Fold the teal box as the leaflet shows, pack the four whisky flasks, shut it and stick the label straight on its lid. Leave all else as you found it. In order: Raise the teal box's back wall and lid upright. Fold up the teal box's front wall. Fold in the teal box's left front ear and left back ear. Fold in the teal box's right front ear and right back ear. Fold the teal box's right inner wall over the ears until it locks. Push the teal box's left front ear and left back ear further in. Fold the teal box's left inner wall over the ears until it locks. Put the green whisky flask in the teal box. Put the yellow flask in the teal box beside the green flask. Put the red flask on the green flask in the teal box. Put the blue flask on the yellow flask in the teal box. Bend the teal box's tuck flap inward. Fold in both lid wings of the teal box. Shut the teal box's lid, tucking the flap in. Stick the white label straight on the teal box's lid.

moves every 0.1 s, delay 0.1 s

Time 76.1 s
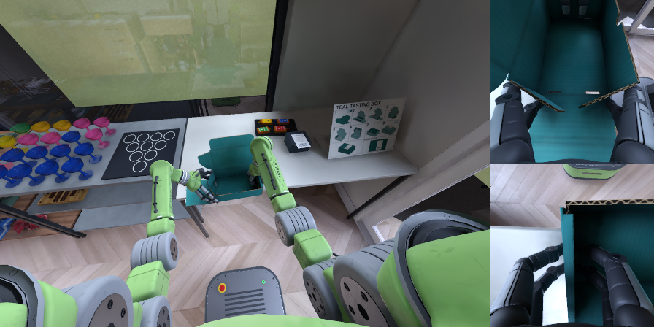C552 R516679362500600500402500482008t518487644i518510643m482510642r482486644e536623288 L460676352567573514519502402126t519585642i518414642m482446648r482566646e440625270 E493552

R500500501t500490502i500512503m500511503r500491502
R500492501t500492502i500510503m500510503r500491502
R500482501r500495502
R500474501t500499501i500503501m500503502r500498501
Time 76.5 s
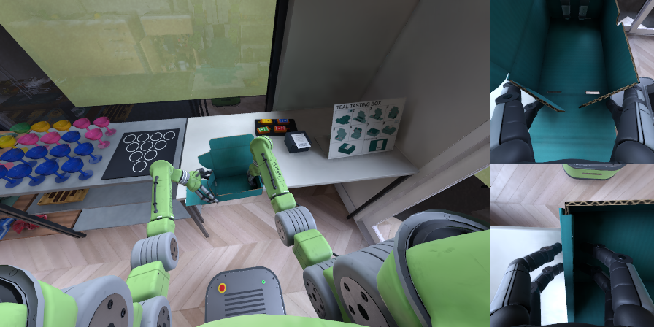C552 R516677362500600500402500482027t518477645i518521645m482520645r482478646e537623288 L460676351567573514519502402126t519585642i518414642m482446648r482566646e440625269 E493552

R500470501500500499500m500502501
R500469501501500494500
R501471501501500490500
R501482502500500493500
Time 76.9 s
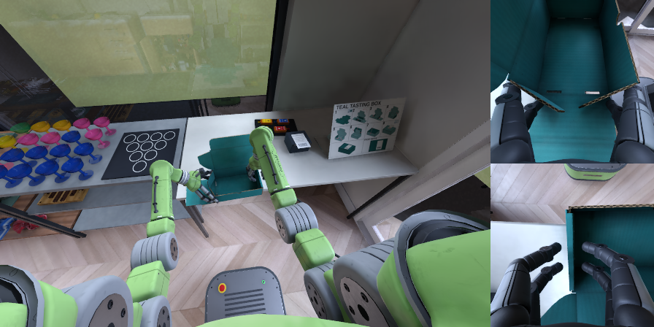C552 R516664362504600502402504482031t518476646i518523646m482523646r482476647e535617289 L460676351567573514519502402126t519585642i518414642m482446648r482566646e440625270 E493552

R500495501500500497500
hold
hold
R500502502t500502500i500498500m500498500r500503500
